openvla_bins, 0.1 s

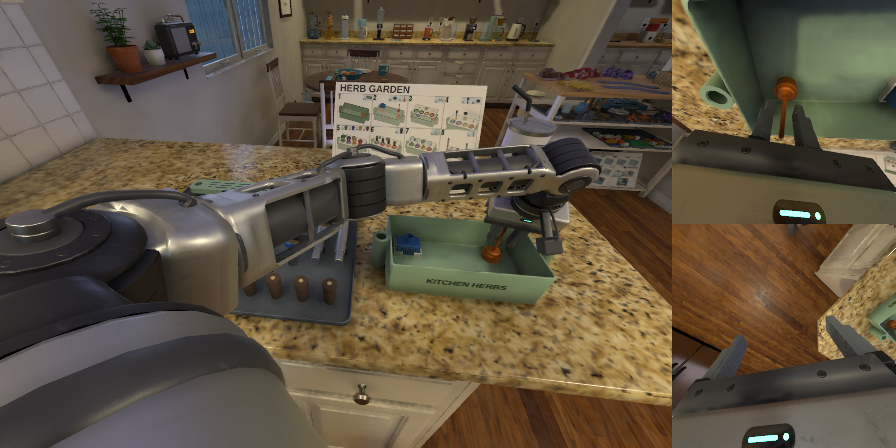R 466 126 2, 0 76 64, -69 -46 55, 110. L 339 30 538, 12 52 84, -93 -24 28, 26. Base. Head 46 40. Camera 437, 0 -77 -64

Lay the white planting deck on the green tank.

128 128 128 128 128 128 255 128 124 125 128 128 128 60 128 128 128 128 128
